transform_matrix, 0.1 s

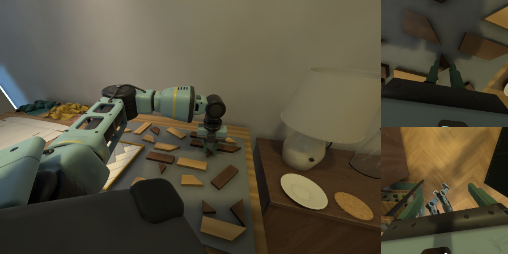R 287 -401 148, 1 -1 -100, -57 -82 0, 110. L 502 397 43, 0 1 -100, 70 -71 0, 26. Base. Head 55 32. Camera 174 74 448, 49 69 -53, 82 -57 0
right matrix: 0.820 -0.572 0.011 0.287 -0.572 -0.820 -0.009 -0.401 0.014 0.002 -1.000 0.148; gripper: 0.110
left matrix: 0.712 0.702 0.002 0.502 0.702 -0.712 0.007 0.397 0.006 -0.004 -1.000 0.043; gripper: 0.026
base: 0.000 0.000 0.000
head: 0.961 0.559

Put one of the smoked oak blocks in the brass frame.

right matrix: 0.820 -0.572 0.011 0.286 -0.572 -0.820 -0.009 -0.401 0.014 0.001 -1.000 0.148
left matrix: 0.748 0.664 0.002 0.493 0.664 -0.748 0.007 0.406 0.006 -0.004 -1.000 0.065; gripper: 0.001
head: 0.959 0.559
